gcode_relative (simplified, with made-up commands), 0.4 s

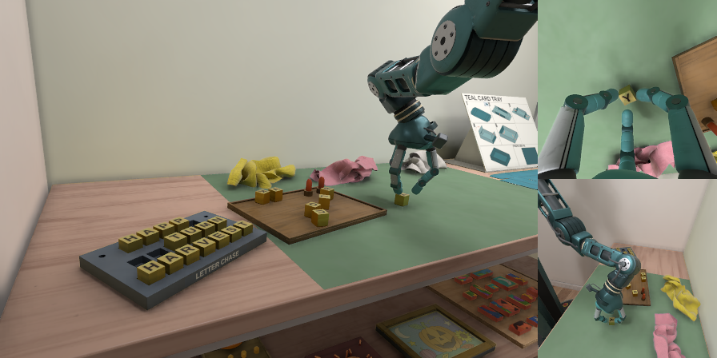R 375 -346 46, 0 0 -100, 92 39 0, 32, tips 0 -24 153, 21 12 152, -21 12 152. Camera 109 419 248, 64 -72 -26, -73 -68 6

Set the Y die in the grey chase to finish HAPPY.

G91 G1 X-0.5 Y0.1 Z-13.5 A0.0 B0.0 C-1.0 S31.5
